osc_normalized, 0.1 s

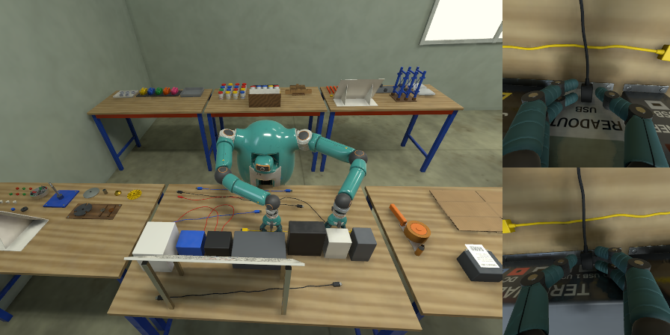R 521 38 914, 2 -2 -100, 2 100 -2, 25, tips 0 -22 145, 12 20 147, -12 20 146. L 517 353 912, 8 -5 -100, 2 100 -5, 25, tips 0 22 145, 12 -20 146, -12 -20 146. Base. Camera 1273 28 1966, -78 -8 -63, -7 100 -4

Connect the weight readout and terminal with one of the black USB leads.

[-0.065, -0.048, 0.068, -0.002, 0.000, -0.071, 0.52, 0.000, 0.000, 0.000, 0.000, 0.000, 0.000, 0.000, 0.005, 0.006, -0.072, 0.043, 0.069, -0.001, 0.001, 0.069, 0.56, 0.000, 0.001, 0.007, 0.000, -0.012, 0.006, 0.000, 0.000, 0.000, 0.000, 0.000, 0.000]
